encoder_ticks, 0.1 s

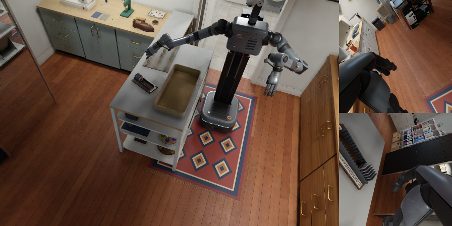R joints -23 42 39 99 23 -57 -9, 320 -778 193, -12 -52 -85, 92 -39 11, 34, tips 17 11 123, 27 81 124, 6 44 74, -13 40 67. L joints 45 60 -23 124 54 -96 52, 570 207 380, 0 0 -100, -100 0 0, 96, tips 17 13 122, 29 -106 123, 6 -107 125, -18 -107 121. Torso joints 734. Base. Camera 1910 -186 1583, -59 -13 -79, -29 96 6
1791,2525,2497,3178,2305,1399,1941,34,17,11,123,27,81,124,6,44,74,-13,40,67,2556,2733,1784,3455,2667,951,2645,96,17,13,122,29,-106,123,6,-107,125,-18,-107,121,734,0,0,2048

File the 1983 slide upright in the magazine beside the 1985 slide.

1671,2475,2567,3265,2401,1437,1852,35,17,11,123,27,81,124,6,44,74,-13,40,66,2556,2733,1784,3455,2666,952,2645,96,17,13,122,29,-106,123,6,-107,125,-18,-107,121,734,0,0,2048
